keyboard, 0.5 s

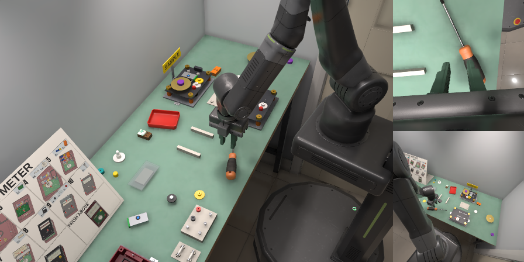R 60 863 747, 0 100 1, 87 0 -49, 26. Base. Camera 947, -4 73 68, 100 5 0

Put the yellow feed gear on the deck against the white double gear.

> a74 f8 s109 e1
